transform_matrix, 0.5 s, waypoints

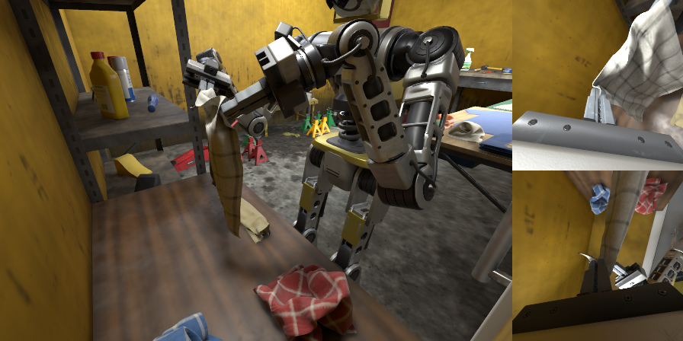R 492 -27 1162, 43 85 -31, -87 29 -40, 3. L 514 154 1174, 79 -42 -44, -58 -28 -77, 2. Base. Camera 686 518 1269, -45 -76 -46, -85 52 -2
right matrix: 0.257 -0.868 0.425 0.492 -0.438 0.288 0.852 -0.027 -0.861 -0.405 -0.306 1.162; gripper: 0.003
left matrix: -0.201 -0.577 0.791 0.514 -0.861 -0.282 -0.424 0.154 0.468 -0.766 -0.441 1.174; gripper: 0.002
base: 0.000 0.000 0.000

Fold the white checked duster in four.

right matrix: 0.073 -0.877 0.474 0.492 -0.343 0.425 0.838 0.004 -0.937 -0.224 -0.270 1.134; gripper: 0.000
left matrix: -0.177 -0.544 0.820 0.520 -0.931 -0.178 -0.319 0.148 0.320 -0.820 -0.475 1.213; gripper: 0.003
